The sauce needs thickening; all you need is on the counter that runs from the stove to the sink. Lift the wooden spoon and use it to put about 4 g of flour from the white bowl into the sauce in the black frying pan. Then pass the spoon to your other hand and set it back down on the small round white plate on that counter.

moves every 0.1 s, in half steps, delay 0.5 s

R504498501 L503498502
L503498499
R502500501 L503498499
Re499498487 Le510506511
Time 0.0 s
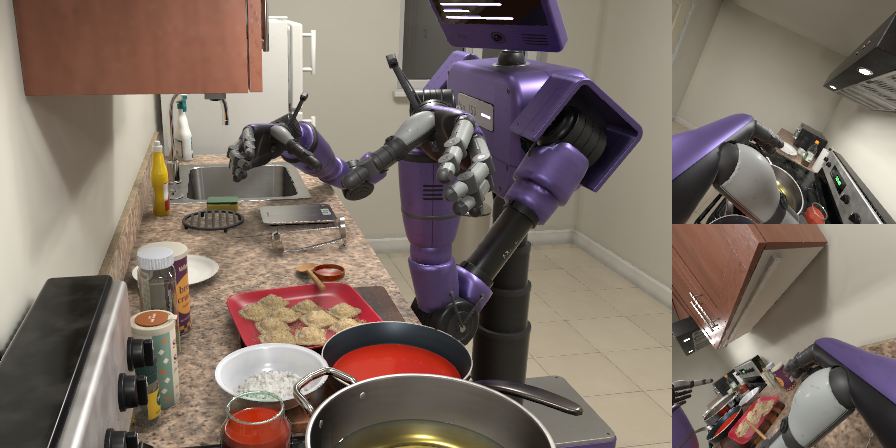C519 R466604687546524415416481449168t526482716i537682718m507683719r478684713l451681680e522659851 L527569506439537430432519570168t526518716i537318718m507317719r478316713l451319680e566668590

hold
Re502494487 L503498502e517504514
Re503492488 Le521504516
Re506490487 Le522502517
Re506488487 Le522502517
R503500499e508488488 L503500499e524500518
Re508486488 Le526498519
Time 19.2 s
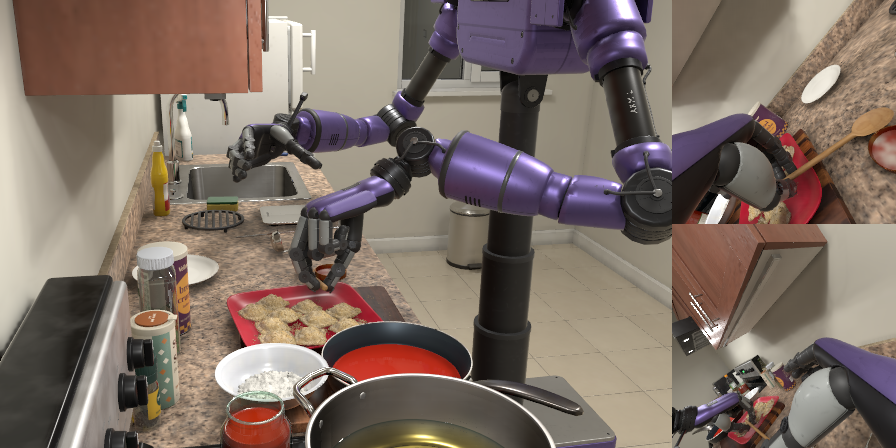C519 R466604687546524415416481449168t526482716i537682718m507683719r478684713l451681680e557606841 L496644579484595473596521518006t526434717i542402720m511401719r483429603l463429593e654593553

L503486499
L502470501
L502456501
L503440499
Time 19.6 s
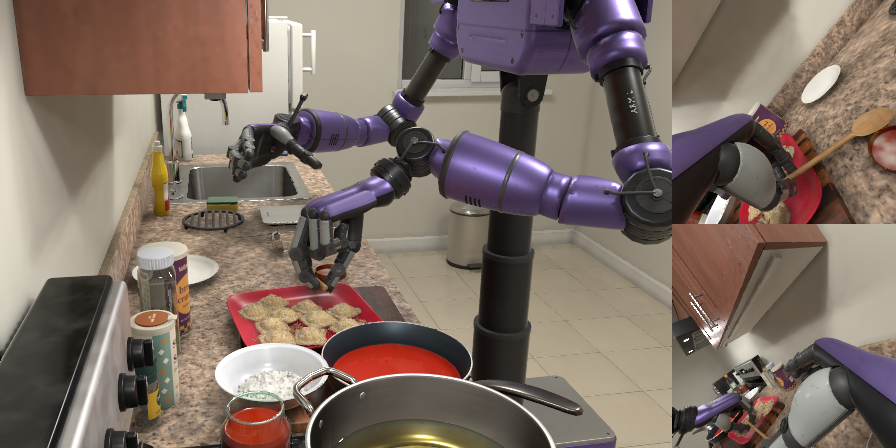C519 R466604687546524415416481449168t526482716i537682718m507683719r478684713l451681680e557606841 L496644579484595473596521518006t526434717i542402720m511401719r482427599l462427590e654593553

L503436499
L502444501
L502460501
L501480498
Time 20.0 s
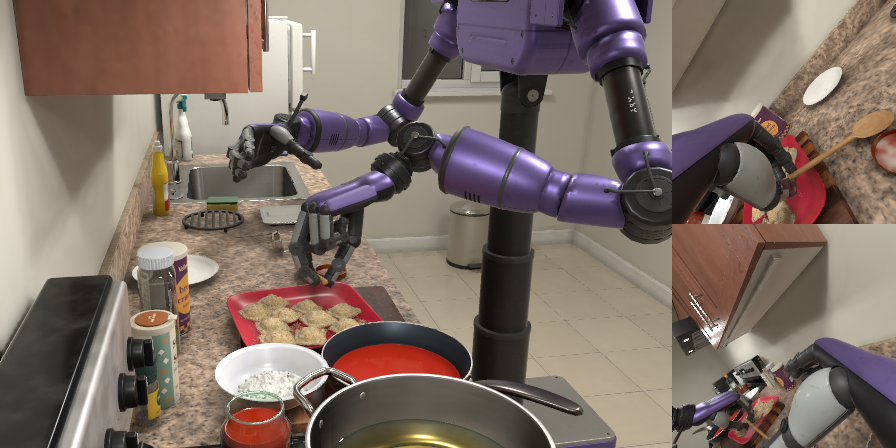C519 R466604687546524415416481449168t526482716i537682718m507683719r478684713l451681680e557606841 L496639579484595473596521518006t526434717i542402720m511401719r483425598l461426589e653592552

hold
hold
hold
L505496489
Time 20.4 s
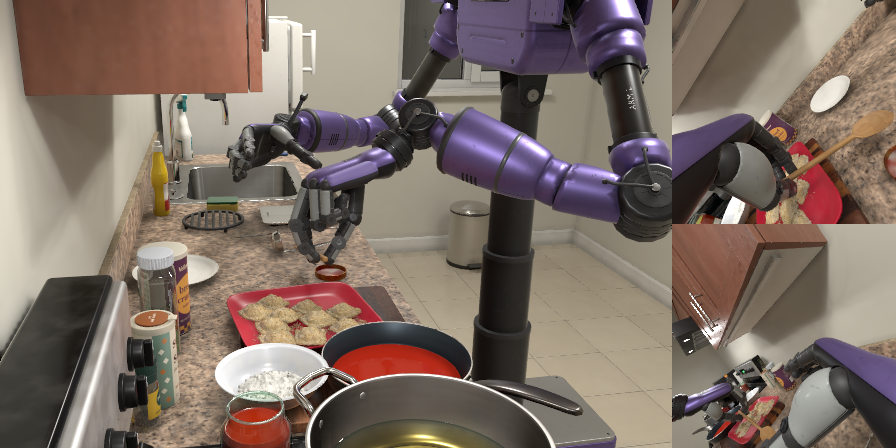C519 R466604687546524415416481449168t526482716i537682718m507683719r478684713l451681680e557606841 L496627579484595473596521518006t526434717i542402720m511401719r483425598l461426589e650590550

L505494474e483488489
L506490451500498500500e491478477
L507488431
L508486412500498500500
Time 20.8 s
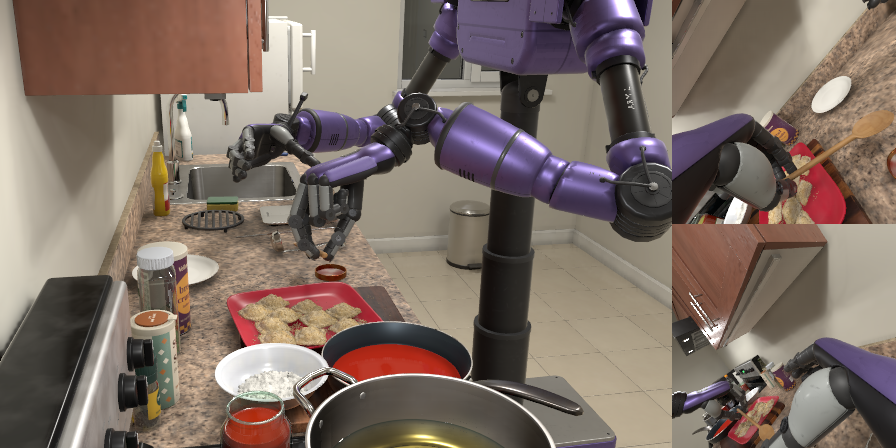C519 R466604687546524415416481449168t526482716i537682718m507683719r478684713l451681680e557606841 L495626579484595473596521518006t526434717i542402720m511401719r483425598l461426589e649590549

L509484398
L510482394497498501500
L511480392497496501500
L510480394497496501500t503477492e499456468
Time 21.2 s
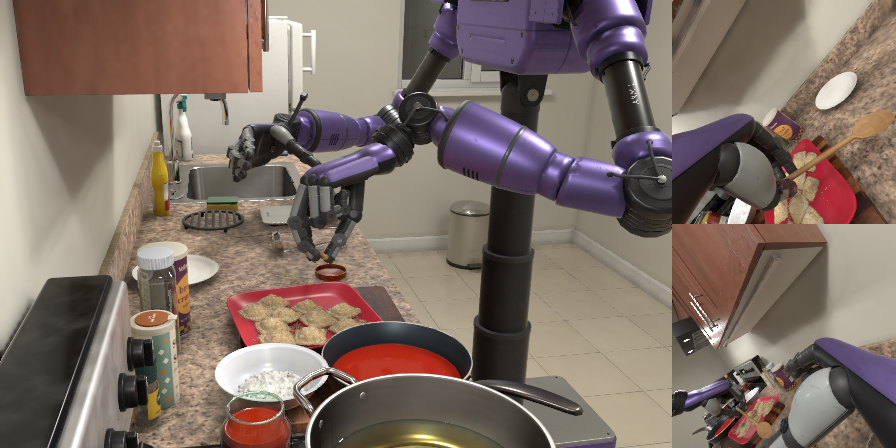C519 R466604687546524415416481449168t526482716i537682718m507683719r478684713l451681680e557606841 L496625572485595472596521518006t526434717i542402720m511401719r483425598l461426589e650586546

L511480392497496501500e498456470
L511482392494496501500e495460475
L513482393
L513482393496496499500
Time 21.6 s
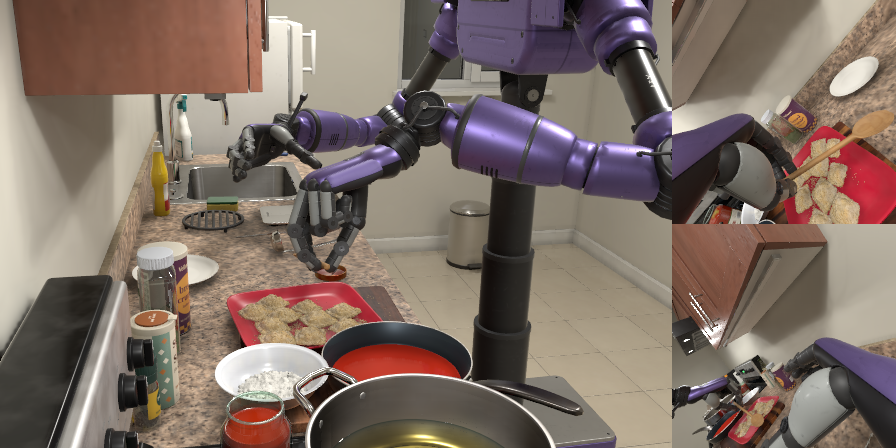C519 R466604687546524415416481449168t526482716i537682718m507683719r478684713l451681680e557606841 L497622551486595472596520519006t526434717i542402720m511401719r483425598l461426589e657575536

L513480393
L513482393494494501500
L514482392
L515482393
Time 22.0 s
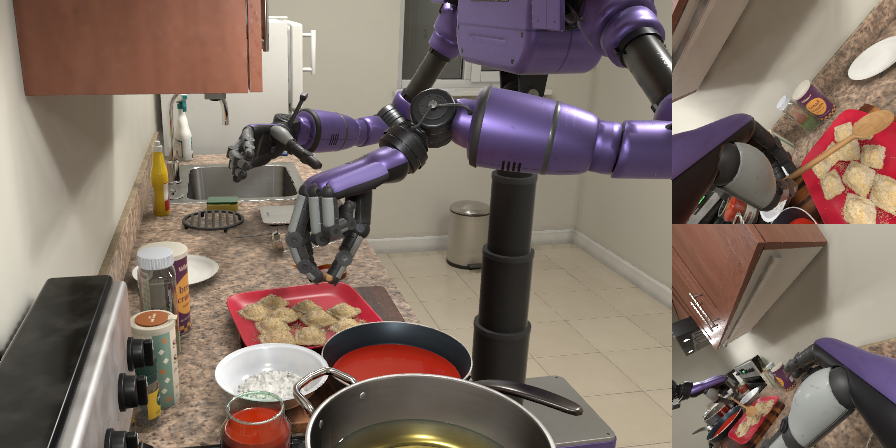C519 R466604687546524415416481449168t526481716i537682718m507683719r478684713l451681680e557606841 L498618528486595471596520519006t526434717i542402720m511401719r483425598l461426589e663561528

L515482393497496501500
L514482395496494499500
L516482396
L517480394494496501500e467494492
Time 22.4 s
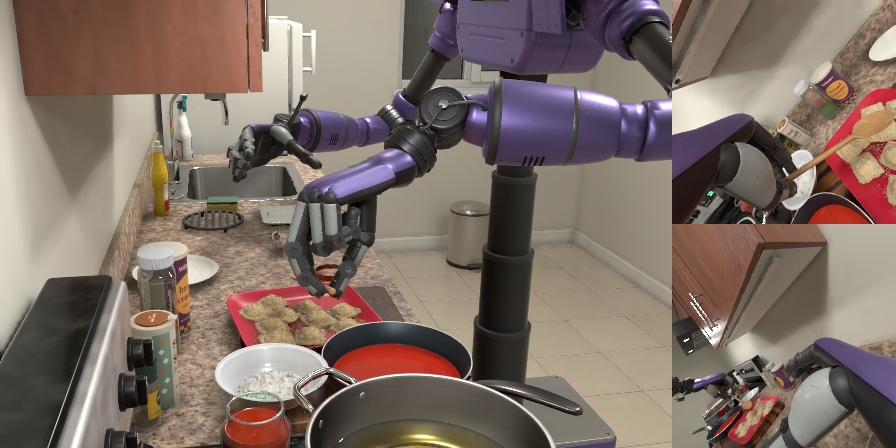C519 R466604687546524415416481449168t526482716i537682718m507683719r478684713l451681680e557606841 L500614505487594469596520521006t526434717i542402720m511401719r483425598l461426589e667549523

L520480393494496501500e466500494
L519482395
L518482392494494501500
L518480392
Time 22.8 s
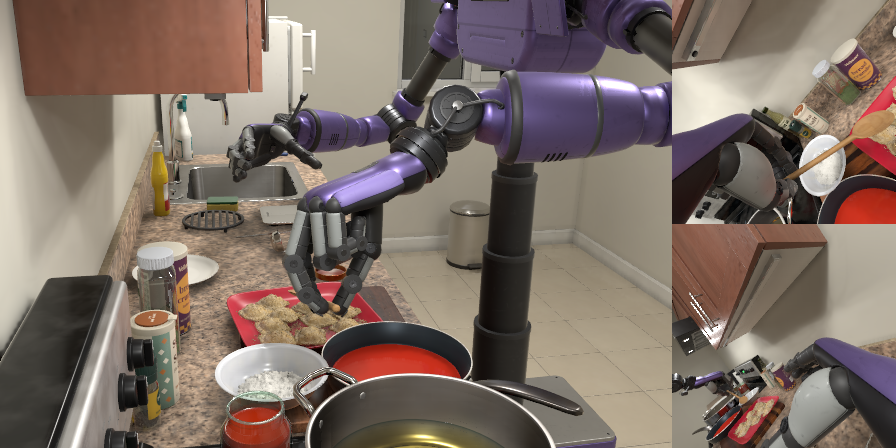C519 R466604687546524415416481449168t526482716i537682718m507683719r478684713l451681680e557606841 L501611482489594468596519522006t526434717i542402720m511401719r483425598l461426589e667540519

L520480393494496501500
L521480394493496503500
L518480397
L513482401
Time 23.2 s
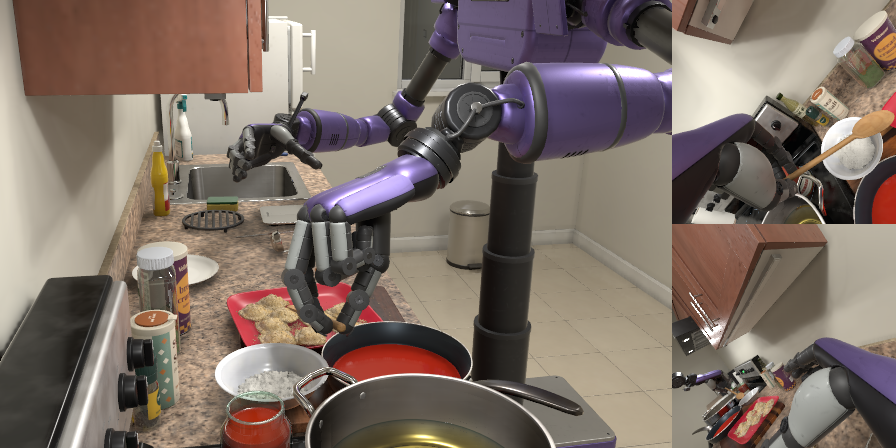C519 R466604687546524415416481449168t526482716i537682718m507683719r478684713l451681680e557606841 L503607459490594467596518523006t526434717i542402720m511401719r483425598l461426589e665533516

L508482407493496503500
L502480432489496502500e429572518
L497478465483496501500e443562518
L491478511475498498500
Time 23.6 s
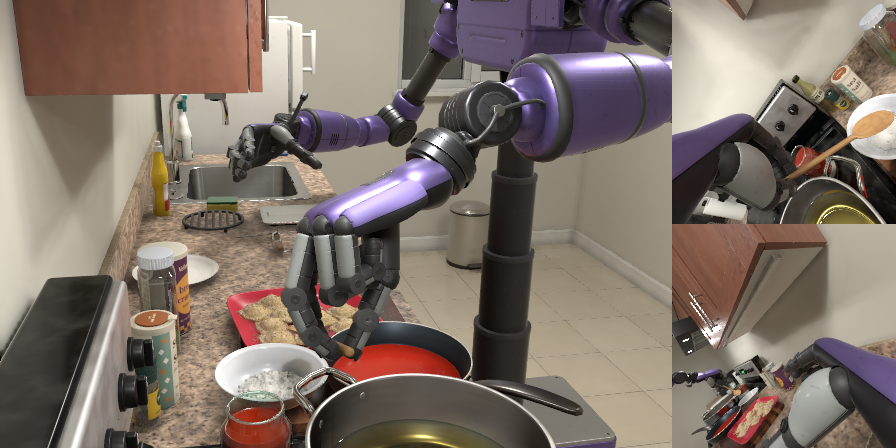C519 R466604687546524415416481449168t526482716i537682718m507683719r478684713l451681680e557606841 L505604436492593465595517524006t526434717i542402720m511401719r483425598l461426589e659527514

L484474547468498494500
L478480581466498490500
L475484596466500490500
L477494590471502490500
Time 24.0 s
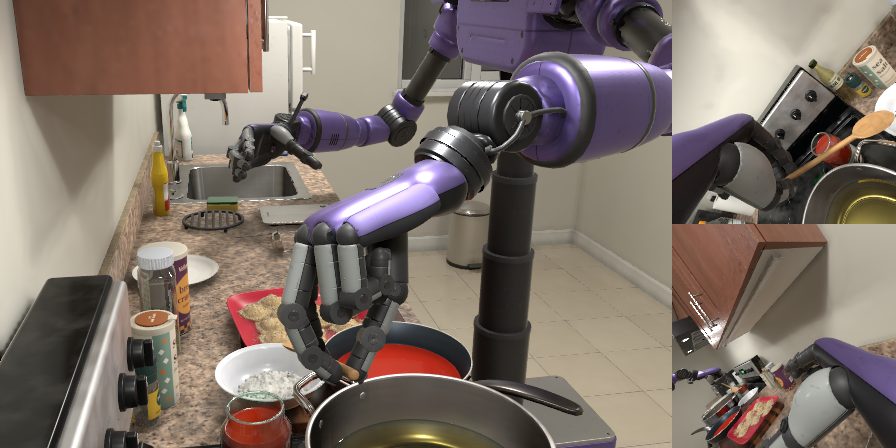C519 R466605687546524415416481449168t526482716i537682718m507683719r478684713l451681680e557606841 L505599418492593463595518525006t526434717i542402720m511401719r483425598l461426589e650533515

L483504577478500490500
L488512554486500493500
L493512536492502495500
L500508519
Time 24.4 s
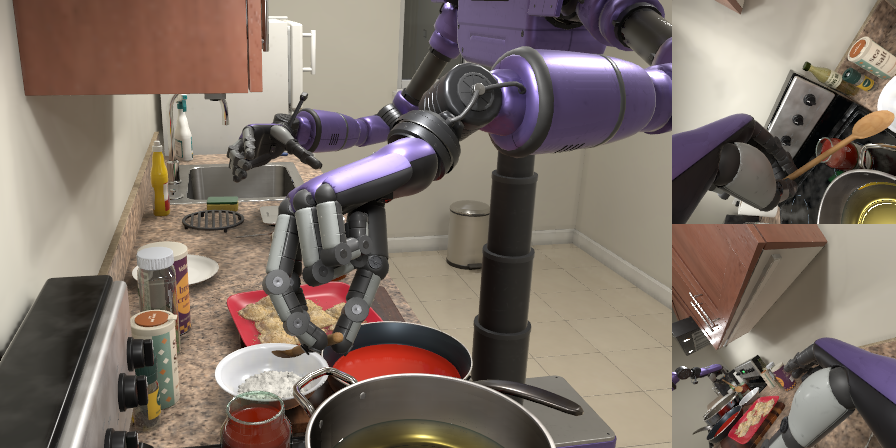C519 R466604687547524415416481449168t526481716i537682718m507683719r478684713l451681680e557606841 L500594427497583445596518522006t526434717i542402720m511401719r483425597l461426589e652534515

hold
hold
hold
hold
